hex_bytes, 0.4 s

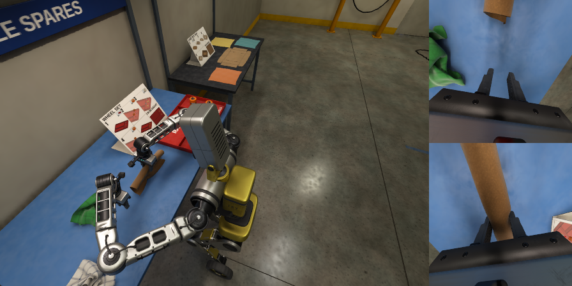R -380 925 656, -12 99 4, -93 -13 36, 35. L -437 902 422, 0 100 0, 93 0 -36, 31. Base. Camera 1005, 0 74 68, 100 0 0

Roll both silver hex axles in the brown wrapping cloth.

8048F18FA859810802C3C800800800800800800B85800800800
